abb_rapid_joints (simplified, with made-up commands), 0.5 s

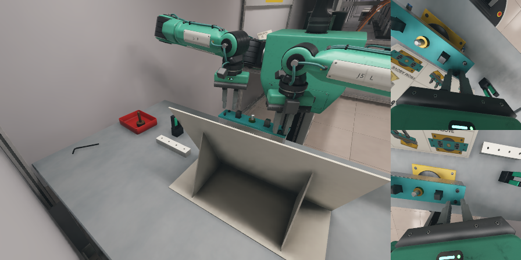R joints 114 46 -100 129 108 -86 62, 421 -164 168, 0 0 -100, 31 -95 0, 24. L joints 98 25 -85 116 99 -94 -62, 452 32 151, 0 -1 -100, -45 89 -1, 19. Torso joints 569. Base. Camera 992 121 474, -66 -51 -55, -60 80 -2
T_ROB_R: MoveAbsJ [114.5,46.0,-99.6,128.5,108.2,-86.3,62.1], v10, fine, tool0;
T_ROB_R: g_MoveTo 23.6;
T_ROB_L: MoveAbsJ [97.7,25.3,-85.1,116.1,99.5,-93.9,-61.9], v10, fine, tool0;
T_ROB_L: g_MoveTo 18.6;
Set_torso [569.0];
Set_base [0.0,0.0,0.0];

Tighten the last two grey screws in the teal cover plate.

T_ROB_R: MoveAbsJ [108.9,45.6,-94.6,125.3,106.0,-90.2,-3.9], v50, fine, tool0;
T_ROB_L: MoveAbsJ [101.3,25.4,-88.9,116.2,101.4,-90.6,2.4], v40, fine, tool0;
Set_base [-0.1,0.0,0.0];
